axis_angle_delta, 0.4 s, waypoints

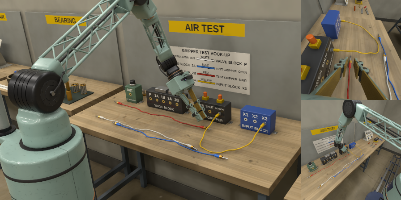R 869 -108 75, -4 -59 -81, -100 8 -1, 25. Base. Camera -595 -1039 909, 70 60 -38, 62 -78 -10

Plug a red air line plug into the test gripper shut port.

position: 0.1 -0.1 -4.4; rotation: -0.04 0.25 0.97 0.7
base: 0.0 0.0 0.0
